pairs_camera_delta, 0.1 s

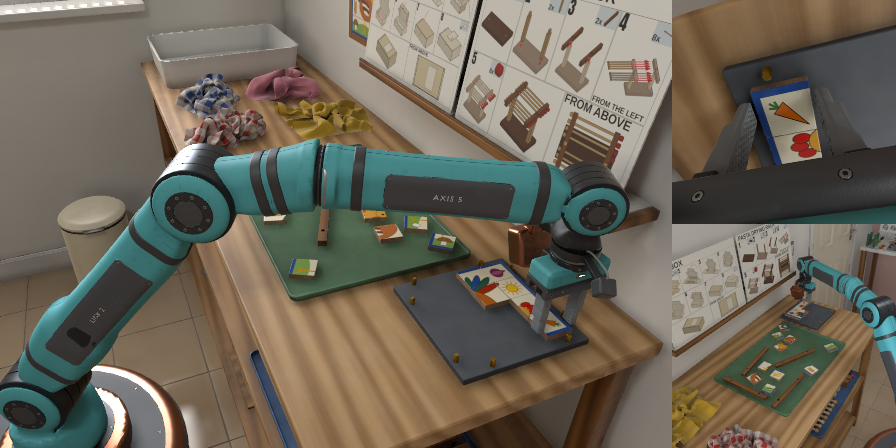R 348 152 886, 0 84 54, -93 20 -30, 52. Camera 646, 0 -84 -55

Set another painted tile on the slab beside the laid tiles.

position x=-13 y=-23 z=+5 rotation rx=+0.0 ry=+0.4 rz=+0.3 grip=+4
